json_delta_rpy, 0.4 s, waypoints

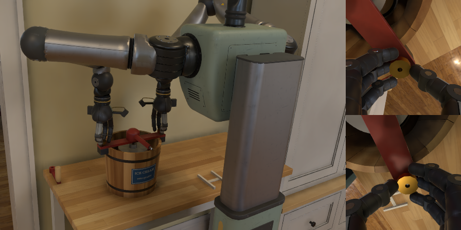R 380 42 230, 0 0 -100, 96 -29 0, 23, tips 0 -16 142, 23 15 144, 0 25 147, -23 15 144. L 379 303 230, 0 1 -100, -79 61 1, 24, tips 0 17 142, 23 -15 144, 0 -24 146, -23 -15 144. Base. Camera -790 783 806, 78 -53 -35, -54 -84 6

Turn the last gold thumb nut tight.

{"right": {"position": {"x": 3.9, "y": 2.3, "z": 0.0}, "rotation": {"roll": 0.2, "pitch": 0.1, "yaw": -51.9}, "grip": 0.06, "thumb": {"thumb_x": 0.0, "thumb_y": 16.8, "thumb_z": -7.4}, "index": {"index_x": 0.0, "index_y": -7.2, "index_z": -1.9}, "middle": {"middle_x": 0.0, "middle_y": -21.1, "middle_z": -6.1}, "ring": {"ring_x": 0.0, "ring_y": -7.3, "ring_z": -1.9}}, "left": {"position": {"x": 3.9, "y": 2.3, "z": 0.0}, "rotation": {"roll": -0.4, "pitch": 0.8, "yaw": -52.3}, "grip": 0.07, "thumb": {"thumb_x": 0.0, "thumb_y": -17.3, "thumb_z": -6.8}, "index": {"index_x": 0.0, "index_y": 8.1, "index_z": -2.2}, "middle": {"middle_x": 0.0, "middle_y": 21.1, "middle_z": -6.2}, "ring": {"ring_x": 0.0, "ring_y": 8.1, "ring_z": -2.1}}, "base": {"forward": 0.1, "left": -0.3, "turn_left": 0.0}}
